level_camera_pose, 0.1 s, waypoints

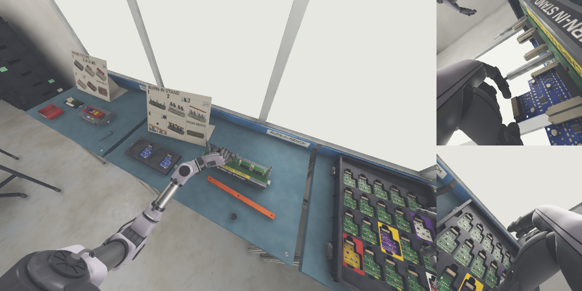R 610 494 53, 34 93 15, 41 -28 87, 96, tips 15 -12 123, 26 105 124, 5 106 125, -16 106 122, -40 102 103. L 36 604 431, 46 4 89, -88 18 44, 22, tips 15 -21 109, 23 -71 109, 5 -44 73, -11 -40 65, -27 -38 59. Base. Camera 744, 0 80 60, 100 0 0
R653624263534593515541472587096t500500500i500500500m500500500r500500500l500500500 L509651358546504589412518544022t500500500i500500500m500500500r500500500l500500500 B500500500

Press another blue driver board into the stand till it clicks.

R653623263 L506649358531511595405508530021t499500500i500500501r500500501 B500499500
